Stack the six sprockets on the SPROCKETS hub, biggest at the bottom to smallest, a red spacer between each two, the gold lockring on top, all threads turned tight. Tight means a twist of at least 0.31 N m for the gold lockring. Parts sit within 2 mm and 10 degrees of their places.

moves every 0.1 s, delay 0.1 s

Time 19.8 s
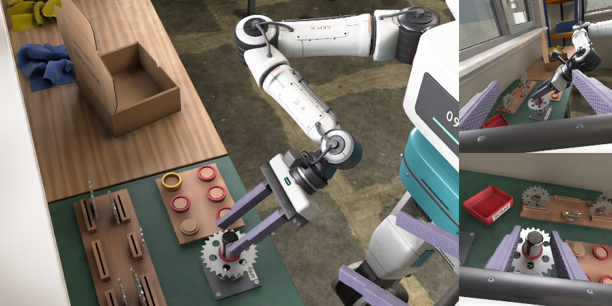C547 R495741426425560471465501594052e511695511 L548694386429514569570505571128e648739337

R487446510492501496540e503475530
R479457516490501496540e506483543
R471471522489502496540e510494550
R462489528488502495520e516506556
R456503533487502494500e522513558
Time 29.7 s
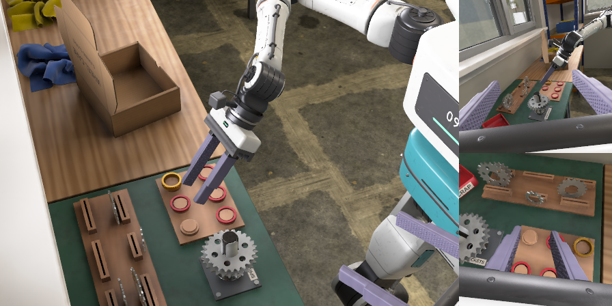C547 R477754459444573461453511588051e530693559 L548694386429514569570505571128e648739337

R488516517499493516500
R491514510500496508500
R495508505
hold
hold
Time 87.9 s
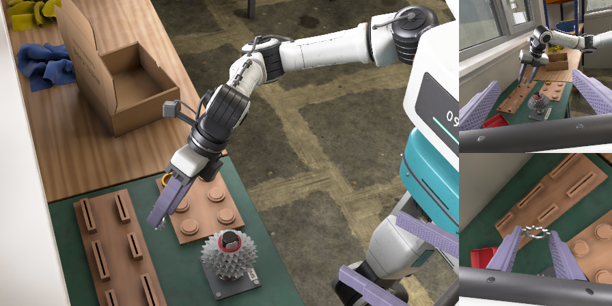C547 R466744436455586476548546575049e516718518 L548694386429514569570505571128e649739337

R519493493480522483500e503507502
R519493493480523483500e505511503
R520495493481523484500e506513504
R521496493481523484500e508517505
R520497494480523484500
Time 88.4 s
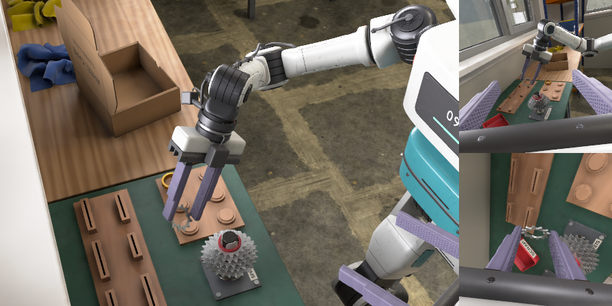C547 R477740432468586460585545528049e519725520 L548694386429514569570505571128e649739337

R520498493480522483500
R520499494481522483500
R521500493481523484500
R523502492482522485500
R524504492484519486500
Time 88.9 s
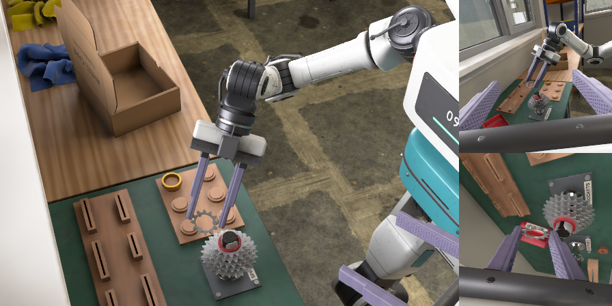C547 R489740429471576442595517475049e527738523 L548694386429514569570505571128e649739337

R521507493489512490500
R517509495494506495500
R509506497497503498500
hold
R500500500
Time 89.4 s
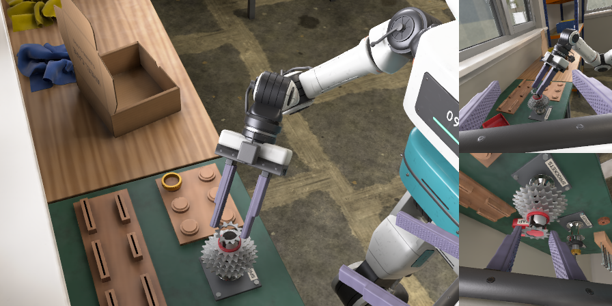C547 R497743426470570435591500458049e533745524 L548694386429514569570505571128e649739337

hold
R500500500
R500504500501500500500
R500508500502500500500
R501510500
R501509500
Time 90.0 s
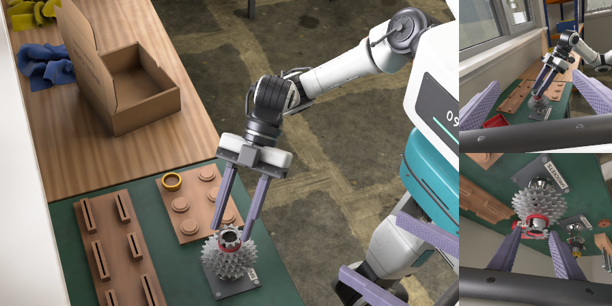C547 R497746426470572437591500458049e534745524 L548694386429514569570505571128e649739337

R500509500
R500509500500500500512
hold
hold
hold
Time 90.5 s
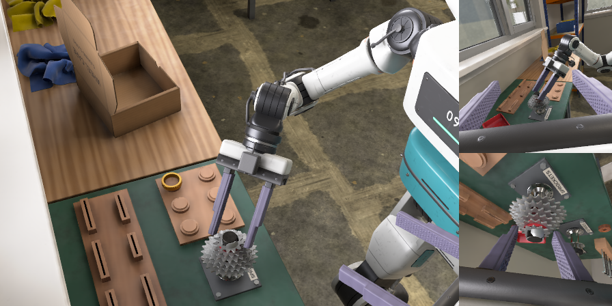C547 R498749426470571437591500458061e535746526 L548694386429514569570505571128e649739337

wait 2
R499488502502499501500
R497477505504497503500
R494475512508492506500
R490479519513488509500
R487487523518484512500
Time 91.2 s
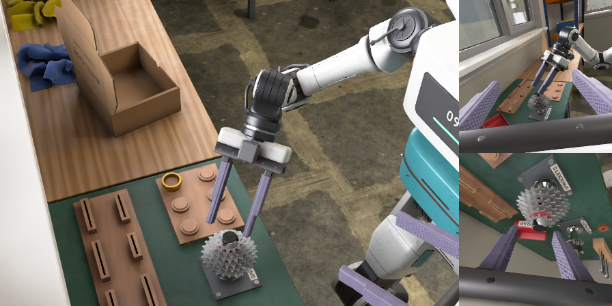C547 R496741429470574440593508464061e530741524 L548694386429514569570505571128e649739337

R487495525521481514500
R487500525522480515500
R487503525522481516492
R487505524522481516500e492476514
R487507524522480515500e494477515
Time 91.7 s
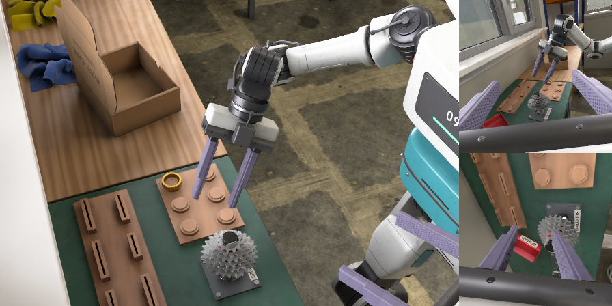C547 R488739443465586462590541510059e520723530 L548694386429514569570505571128e649739337

R487508525522480515500
R487509524522481516500
R487509523521481516500
R487510523522480515500
R487511523522480515500
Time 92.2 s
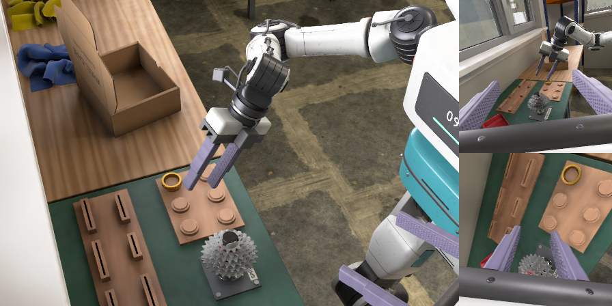C547 R481743457450585483563550560053e521717537 L548694386429514569570505571128e649739337

R487511522521481515500
R488512522522481516500
R488512522522480516500
R488513522522480515500
R487514522521481515500
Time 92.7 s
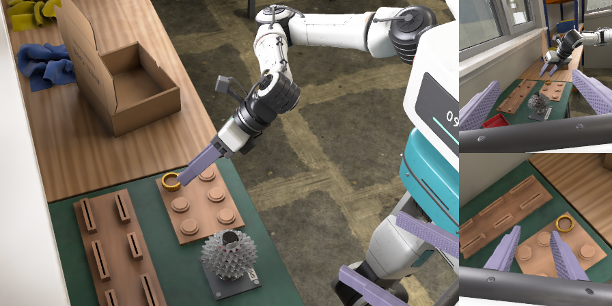C547 R474750469431572493521529593053e526714549 L548694386429514569570505571128e649739337

R485517523519482514500
R485519525517484512500
R487518521512490508500
R491515514506496504500
R495509507
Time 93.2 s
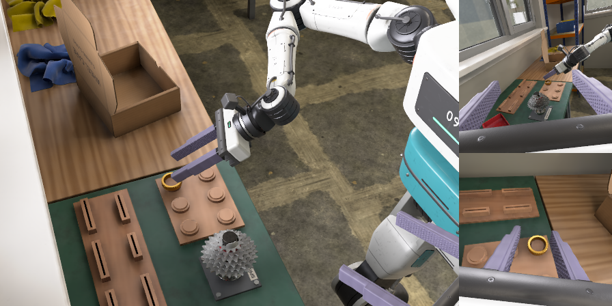C547 R467758480419558492492502600053e533712559 L548694386429514569570505571128e649739337

hold
hold
hold
R499506499500499500500
R498512498
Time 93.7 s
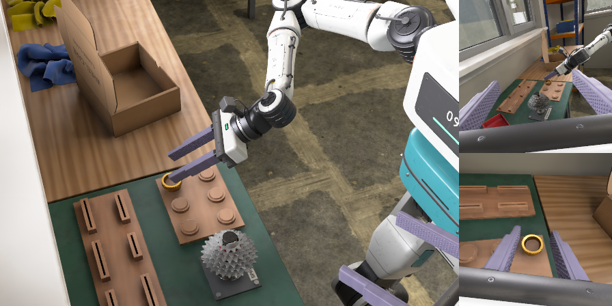C547 R466761482418557492490500600053e534712560 L548694386429514569570505571128e649739337

R497515499
R496515499499500500500
R496514499
R497510499
R498505500
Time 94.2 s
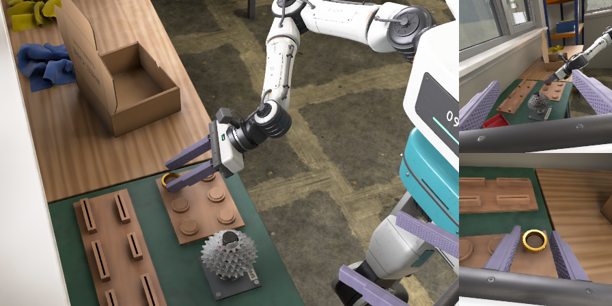C547 R464769481419557492490500600053e534715559 L548694386429514569570505571128e649739337

hold
R500500500
R500500500500500500485
hold
hold
hold
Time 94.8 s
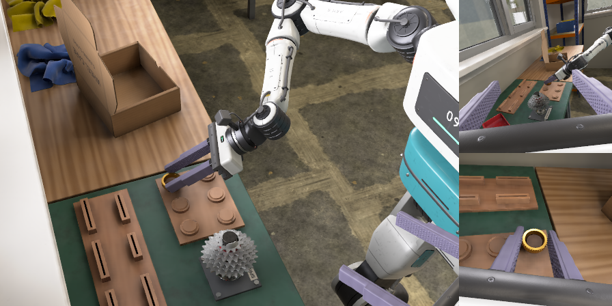C547 R464769481419557492490500600043e534715559 L548694386429514569570505571128e649739337

hold
R500500500500500500493
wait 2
R501490498
R503478495
R509469485
R516465472
R522466461500498500500
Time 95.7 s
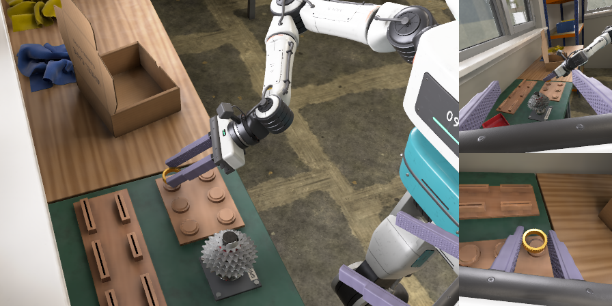C547 R466761478419558492490501600043e532714558 L548694386429514569570505571128e649739337

R525470455500494500500
R528474450500486501500
R530478446500477501500
R531481445500473500500
R532484445500473500500
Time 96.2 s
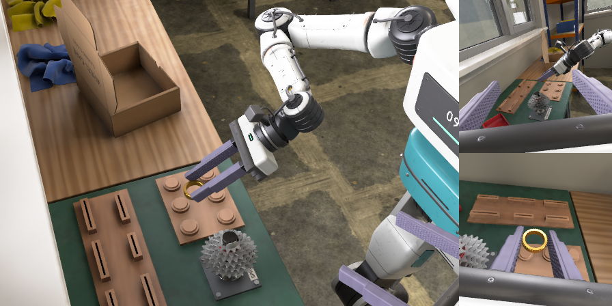C547 R482745450423557472465500594043e522716542 L548694386429514569570505571128e649739337

R530488448500480500500
R526492454499488500500
R518498467
R511502480
R506502491500499500500
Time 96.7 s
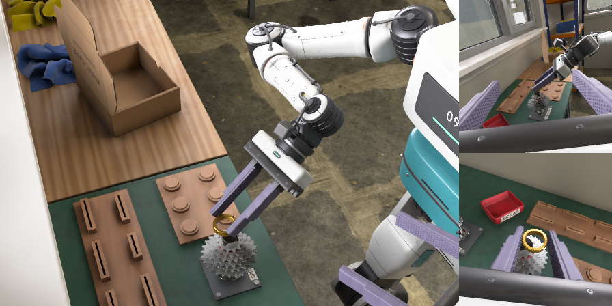C547 R494740427433557453443500582043e518717529 L548694386429514569570505571128e649739337

hold
hold
hold
R499504500
R499509500500501499500
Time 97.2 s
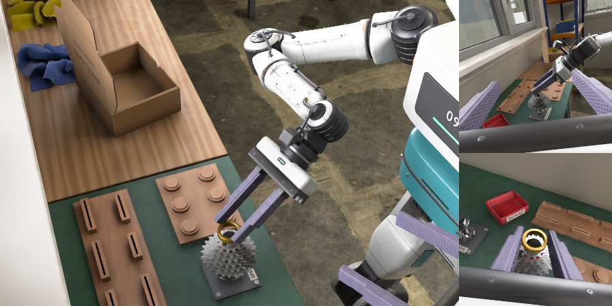C547 R496741425433557452442500581043e518718527 L548694386429514569570505571128e649739337

R500509501
R500507500
R500506500
R500506500500500500510
hold
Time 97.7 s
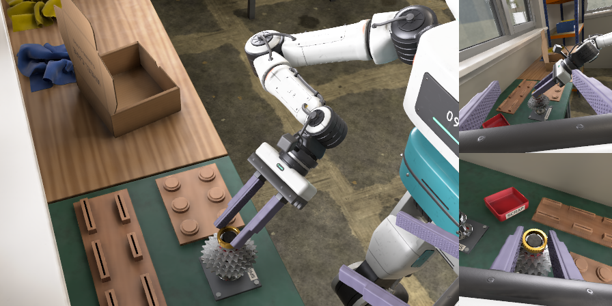C547 R496745425434558453442500582043e518720527 L548694386429514569570505571128e649739337

hold
hold
hold
hold
hold
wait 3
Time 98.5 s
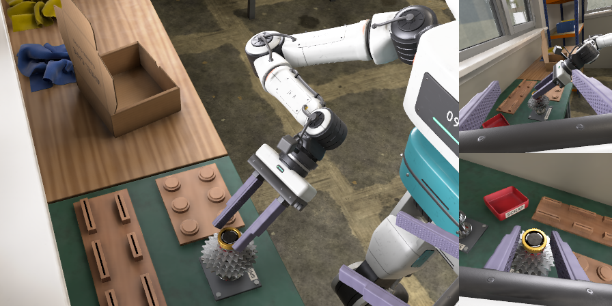C547 R496746425433558453443500582053e518720527 L548694386429514569570505571128e649739337

R500500500
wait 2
R500500500504497497500
R501501499509494493500
R501501499514491488500
R501501500519489485500
R501501500521487483500
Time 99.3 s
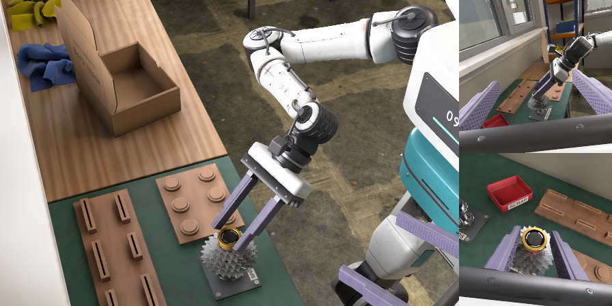C547 R496746425447573457434496575053e515712524 L548694386429514569570505571128e649739337

R503502501521486482500
R503502501521486482500
R503503502521486482500
R503504502520486483500
R503503502518488485500
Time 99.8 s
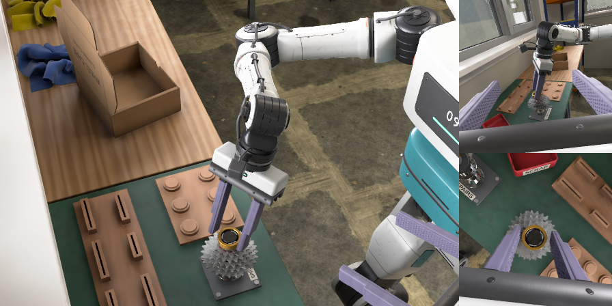C547 R497747426484597483415495553053e511702507 L548694386429514569570505571128e649739337

R502502501513491489500e500483472
R501501501508495493484e500481484
R500500502504498497500
R499501501
hold
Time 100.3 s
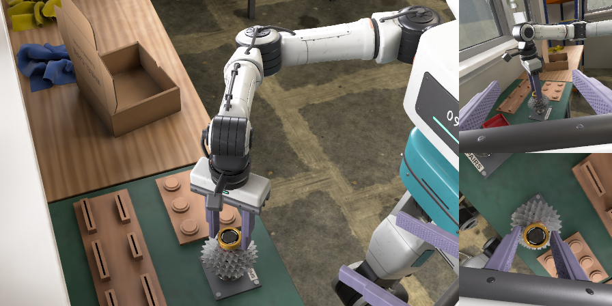C547 R498748426500600500409500542053e511696499 L548694386429514569570505571128e649738337

hold
hold
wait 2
R500501500500523500490
R500501500500546500500
R500501500500554500500e500501500
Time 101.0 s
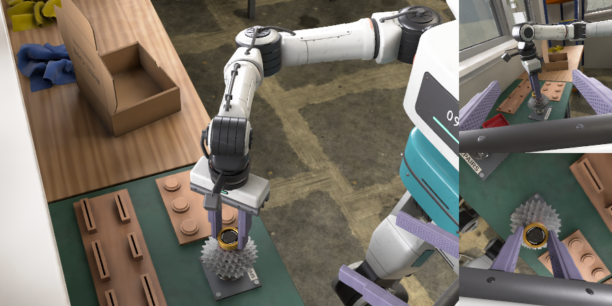C547 R497748426500600500416500554043e511696499 L548694386429514569570505571128e649738337

R500501500500554500500
R500501500500554500500
R500501500500555500500
R500501500500555500500e500501500
R500500500500554500500
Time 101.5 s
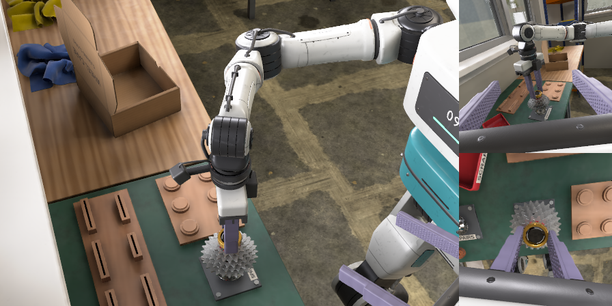C547 R497748426500600500512500599042e512697498 L548694386429514569570505571128e649739337

R500500500500554500500e500500500
R500501500500555500500e499492501
R500501500500555500500 Le499501501
R500501500500554500500
R500501500500554500500
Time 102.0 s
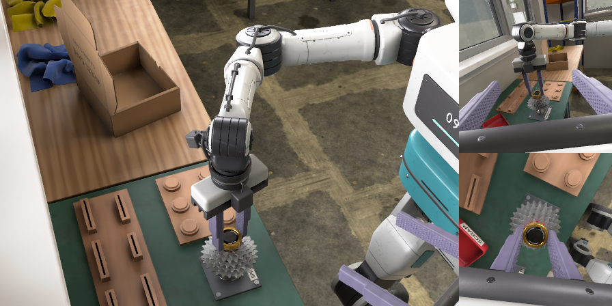C547 R497748426500600500591500541042e511695499 L548694386429514569570505571128e648739337

R500501500500555500500
R500501500500555500500
R500501500500554500500
R500501500500554500500
R500500500500554500500e500500500
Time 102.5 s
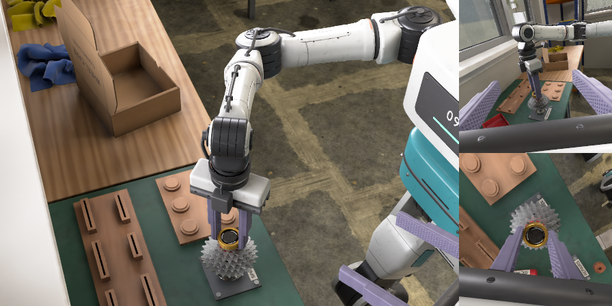C547 R497748426500600500582500443042e512697498 L548694386429514569570505571128e648739337

R500500500499555500500
R500501500499555500500
R500501500500554500500e500496502
R500501500500554500500e499490502
R500501500500554500500
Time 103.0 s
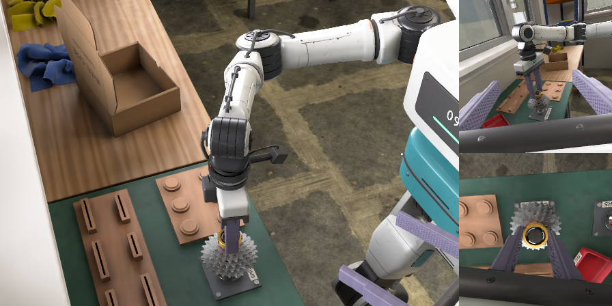C547 R497748426500600500494500400042e511695498 L548694386429514569570505571128e649739337

R500501500500555500500
R500501500500555500500
R500501500500554500500
R500501500500554500500e500501500
R500501500500551500510
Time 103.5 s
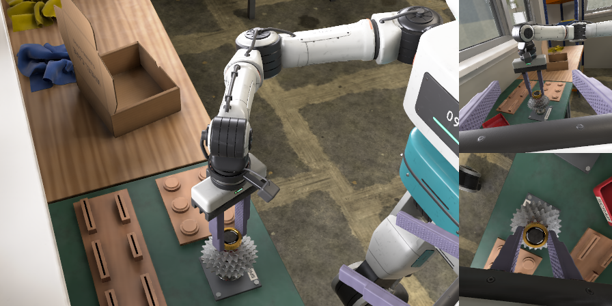C547 R497748426500600500412500453042e511697498 L548694386429514569570505571128e648739337

R500501500500532500500
hold
hold
hold
hold
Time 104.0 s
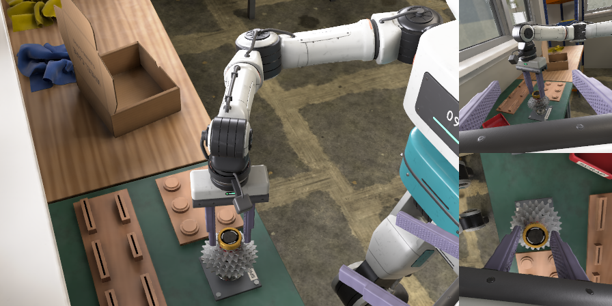C547 R497749426500600500401500490052e512697498 L548694386429514569570505571128e649739337

hold
hold
R500499500500478500500
R500499500500455500500
R500500500500446500500
R500500500500445500500e500496502
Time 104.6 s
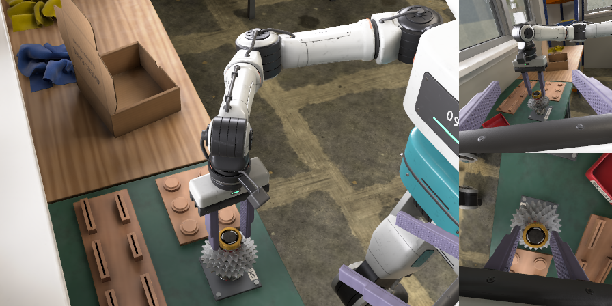C547 R497748426500600500420500440052e512697498 L548694386429514569570505571128e649739337

R500500500500445500500
R500500500500446500500
R500501500500446500500
R500500500500446500500
R500499500500446500500e499494500
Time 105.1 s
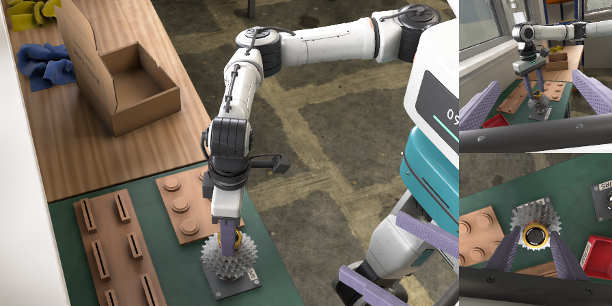C547 R497748426500600500510500400052e511696499 L548694386429514569570505571128e649738338

R500499500500445500500 Le499501498
R499499500500445500500
R500500500500446500500
R501502500500446500500
R500500499500445500500
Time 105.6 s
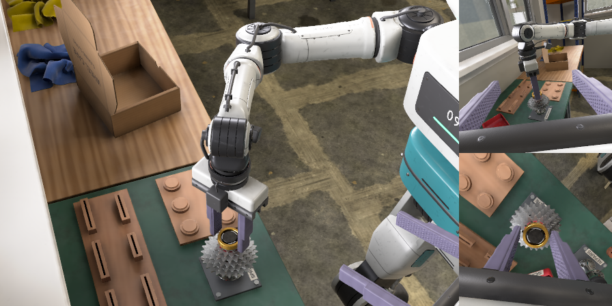C547 R497748426500600500590500457052e511694499 L548694386429514569570505571128e649739337

R500499500500445500500
R500500500500446500500
R500500500500446500500
R500500500500446500500e500497502
R500500500500446501500
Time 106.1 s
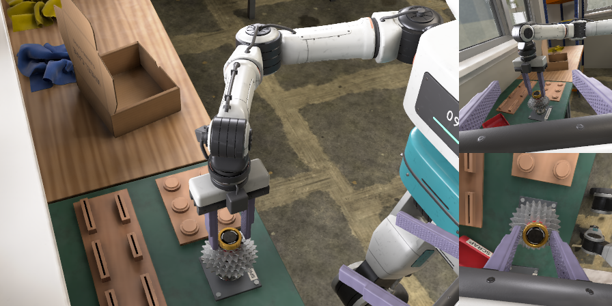C547 R497748426500600500583500555052e511694499 L548694386429514569570505571128e649739337

R500500500500445501500
R500500500500445500500
R500500500500446499500e500498502
R500500500500446500500
R499500500500446500500
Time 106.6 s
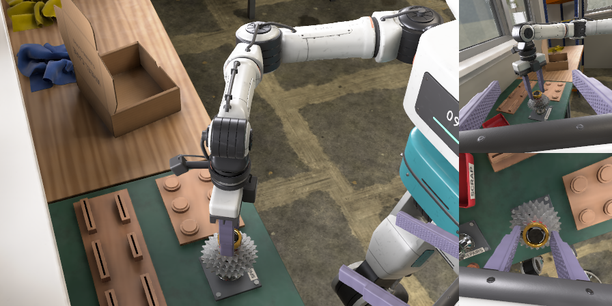C547 R497748426500600500496500600052e511693499 L548694386429514569570505571128e649739337

R500500500500445500500
R500500500500445500500e499497502
R500500500500446500500
R500500500500450500500
R500500500499468500500
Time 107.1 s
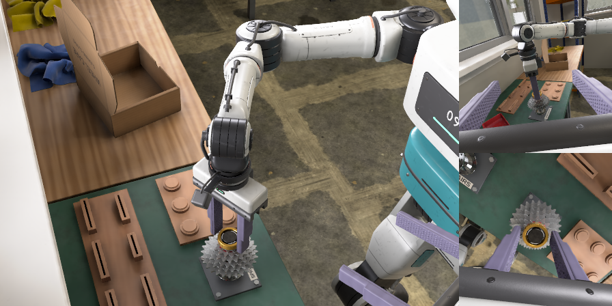C547 R497748426500600500413500550052e511693499 L548694386429514569570505571128e649739337

hold
hold
R500500500500500500484
hold
hold
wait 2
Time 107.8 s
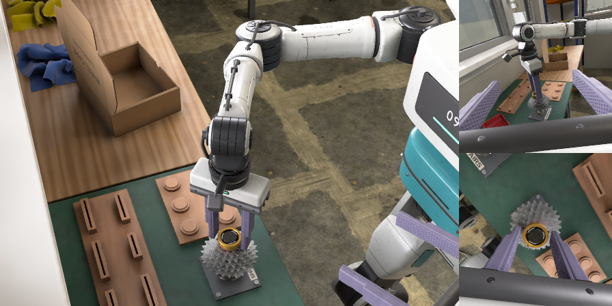C547 R497748426500600500409500541044e511693499 L548694386429514569570505571128e649739337

hold
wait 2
R500500500500523500490
R500500500500546500500e499498499
R500500500500554500500
R500500500500554500500
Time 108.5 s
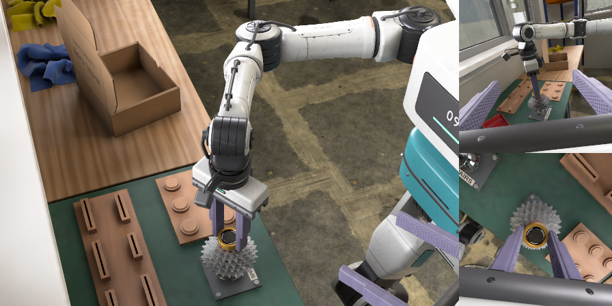C547 R497748426500600500435500576043e511693499 L548694386429514569570505571128e649739337

R500500500500554500500
R500500500500555499500e499498499
R500500500500555499500
R500500500500554499500
R500500500500554499500
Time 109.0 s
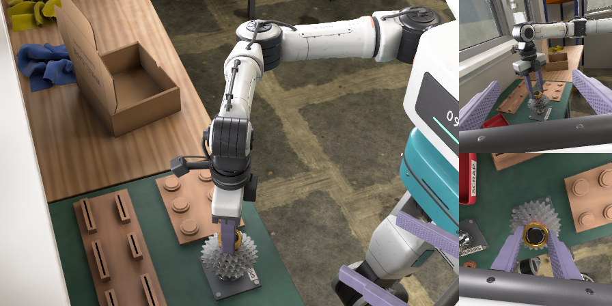C547 R497748426499600500531500595042e511693499 L548694386429514569570505571128e649739337

R500500500500555499500
R500500500500555499500
R500500500499554500500e500501502
R500500500499554500500
R500500500499555500500
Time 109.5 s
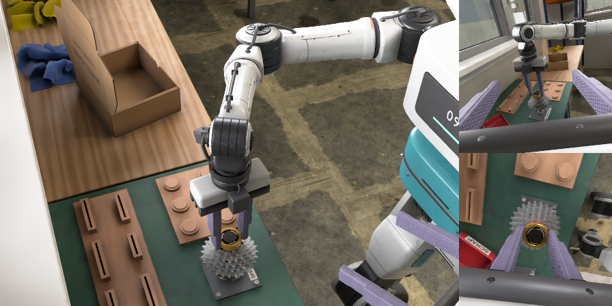C547 R497748426500600501597500523042e511694499 L548694386429514569570505571128e649738337

R500500500499555500500e499499501
R500500500499554500500
R500500500499554500500
R500500500499554500500
R500500500499555500500
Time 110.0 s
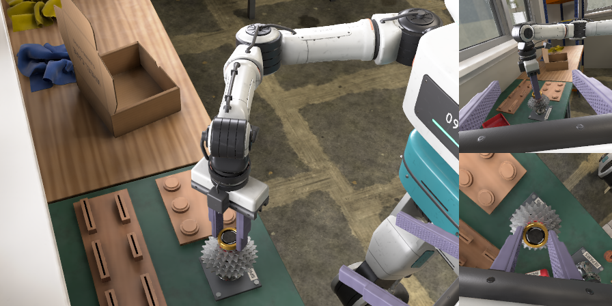C547 R497748426500600501570500428042e511695498 L548694386429514569570505571128e648739336

R500500500499555500500
R500500500499554500500e500501502
R500500500500554500500
R500500500500555501500
R500500500500555501500e500502502
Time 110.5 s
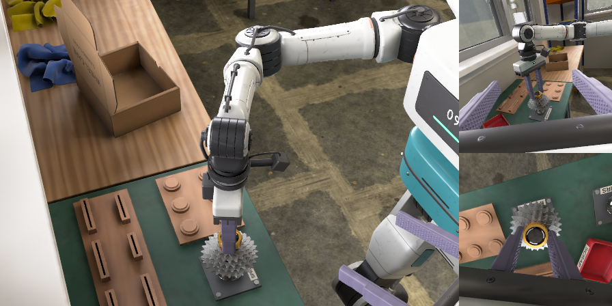C547 R497748426500600500474500403042e512696498 L548694386429514569570505571128e649738338

R500500500500554500500
R500500500500554500500
R500500500500554500500e500500501
R500500500500551500510
R500500500500532500500
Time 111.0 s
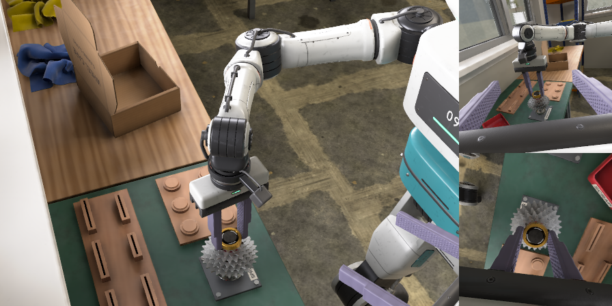C547 R497748426500600500404500471042e511697499 L548694386429514569570505571128e649739337

R500500500500511500500
hold
hold
hold
R500500500500477500500
R500500500500455500500
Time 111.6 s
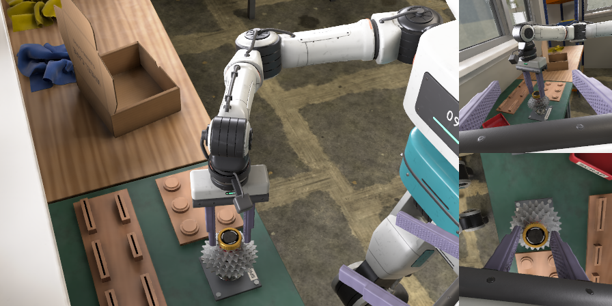C547 R497748426500600500401500485052e511697499 L548694386429514569570505571128e649739337

R500500500500446500500
R500500500500446501500e500496502
R500500500500446501500 Le500500500
R500500500500445500500
R500500500501445500500e500497501
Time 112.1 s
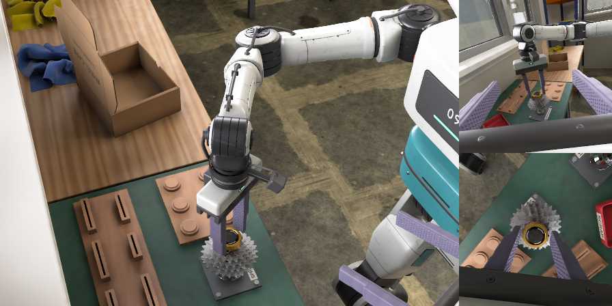C547 R498749426500600500460500408052e511697499 L548695386429514569570505571128e649739337

R500498500500446500500
R500500500500446500500
R500501500500446500500
R500501500500445500500e500496501
R500500500500445500500 Le499500499
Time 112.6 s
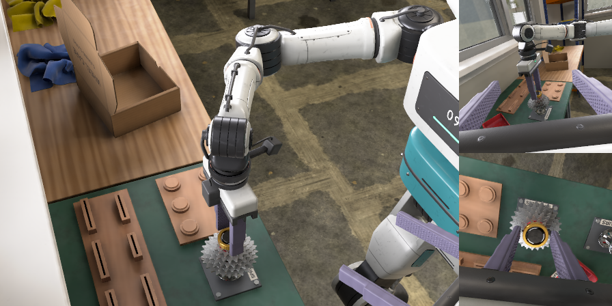C547 R497748426500600500549500413052e511696499 L548694386429514569570505571128e649739337

R500499500500446500500
R500500500501446500500
R500499500500446501500e499494500
R500500500500445501500
R500500500500445500500
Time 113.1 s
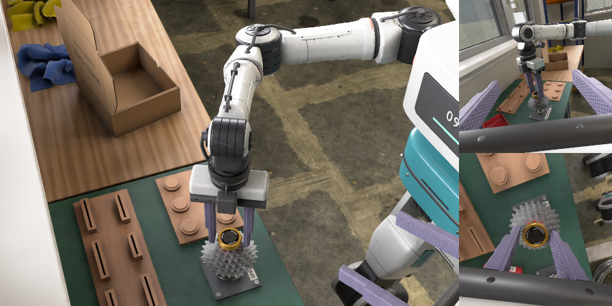C547 R497748426500600500600500497052e511694499 L548694386429514569570505571128e648739337

R500500500500446500500
R500500500500446500500
R500500500500446500500e500496500
R500500500500446500500
R499500500500445500500
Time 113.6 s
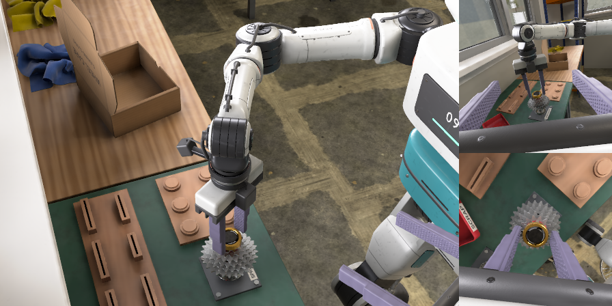C547 R497748426500600500545500589052e511693499 L548694386429514569570505571128e649739337

R500501500500445500500
R500500500500446500500
R500500500500446500500e499497502
R500500500500445500500
R500500500499445500500
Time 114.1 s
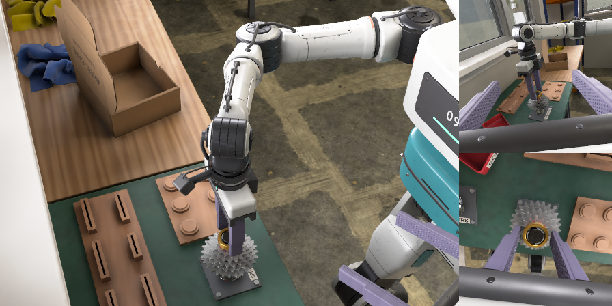C547 R497748426500600500447500585052e511693499 L548694386429514569570505571128e649739337

R500500500499450500500
R500500500500469500500
R500500500500489500500
R500500500500498500500
R500500500500500500484
